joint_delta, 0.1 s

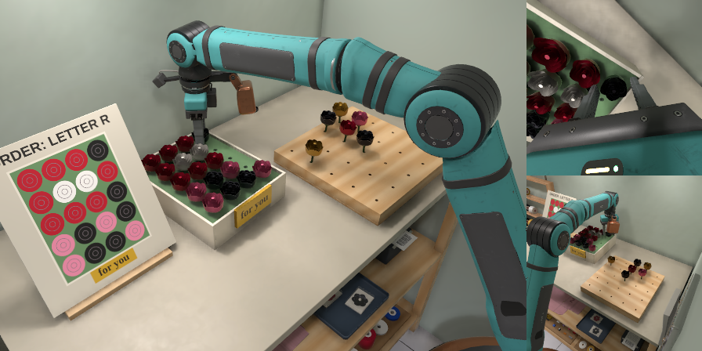R joints -15 27 71 0 82 141, 895 225 890, 0 0 -100, 81 -59 0, 56. Camera 71 706 1515, 60 -50 -63, -63 -77 1

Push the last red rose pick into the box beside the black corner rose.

R503493475500532497500
